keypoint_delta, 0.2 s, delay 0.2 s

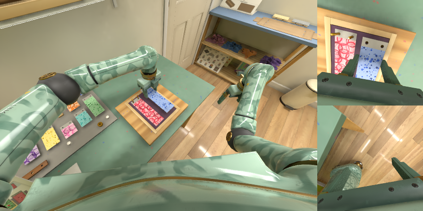R 415 518 342, 0 100 0, 99 0 11, 110. L -43 454 357, 0 100 0, 70 0 72, 57. Base. Camera 533, 0 86 51, 100 0 0

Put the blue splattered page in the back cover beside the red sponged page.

R500500500 L500519500493499493507499507 B500500500
